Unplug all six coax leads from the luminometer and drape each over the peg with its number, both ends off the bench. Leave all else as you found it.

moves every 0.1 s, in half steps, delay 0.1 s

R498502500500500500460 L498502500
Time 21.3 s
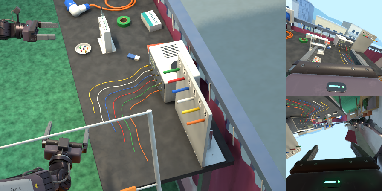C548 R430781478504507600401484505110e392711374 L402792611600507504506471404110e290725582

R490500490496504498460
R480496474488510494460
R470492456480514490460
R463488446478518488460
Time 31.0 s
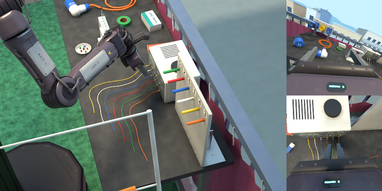C548 R494804558546589500527486405017e429743480 L373792675594507532533471410110e275725615

hold
R500502498500500500500
R500502498
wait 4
R502502498
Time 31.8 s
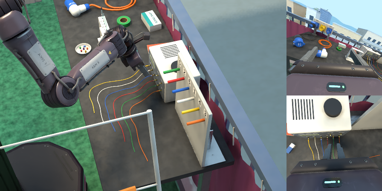C548 R494804559546589500527486405017e429743480 L374792675594507532533471410110e275725615

R504502498
hold
hold
hold
R506520498500500504500
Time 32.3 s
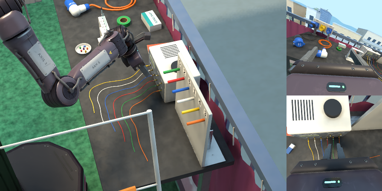C548 R495804559546589500527486405017e429743480 L374792675594507532533471410110e275725615

R514542498498502510500
R522560500496502514500
R528568504494502516500
R524564502496502514500
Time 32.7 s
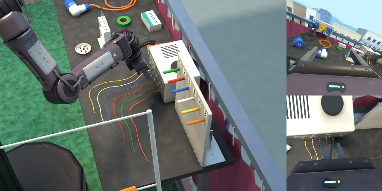C548 R499814559539592498527486405017e431745489 L373792675594507532533471410110e275725615

R518550502498500510500
R516536500
R514524498500500502483
R508514496
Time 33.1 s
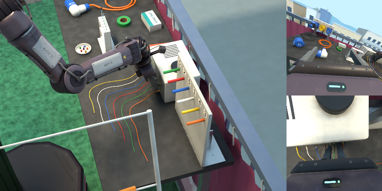C548 R503824560532594496528486405017e434744496 L374793675594507532533471410110e275725615

hold
hold
hold
hold
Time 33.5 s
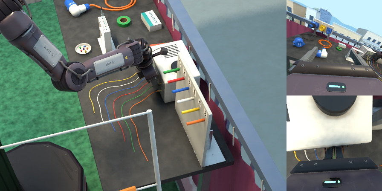C548 R504825560532595496528486405005e434744496 L374792675594507532533471410110e275725615

R498500496
R488500494
R476500490
R458496482504502498500
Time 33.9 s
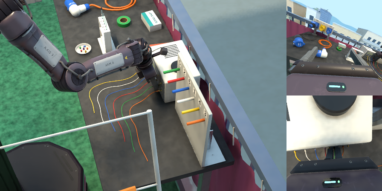C548 R503825559532595496528486405005e432745494 L374793675594507532533471410110e275725614

R454488478510506496500
R472474474524516490500
R494460470540526484500e463492412
R506450470548530479500
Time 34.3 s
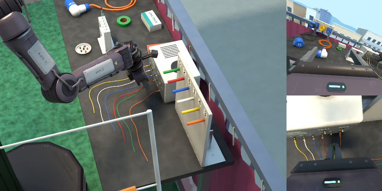C548 R495820554538592505518498402005e424745479 L373792675594507532533471410110e275725615

R510446470548530479500
R510444470548530479500
R512442470548530477500
R512440468548530477500
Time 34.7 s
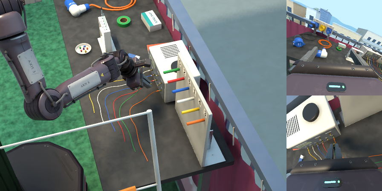C548 R497808548555580526498532405005e414741462 L374792674594507532533471410110e275725615

R512440466548530477500
R512442464548530477500
R512442464550532477500
R512442462550532479500
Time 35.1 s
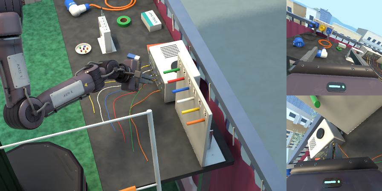C548 R500794541573558537486565425005e402738454 L374792675594507532533471410110e275725615

R510440460548532479500
R510440460548532477500e446506507
R510442460548532477500
R510442458548532477500
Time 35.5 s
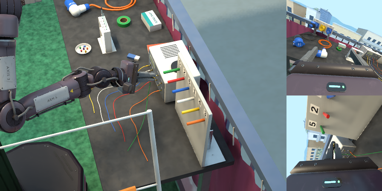C548 R502781533589531534484589458005e390739456 L374792675594507532533471410110e275725615

R508444458546530480500
R506452462538526482500
R502464470530520486500
R502480482520512492500
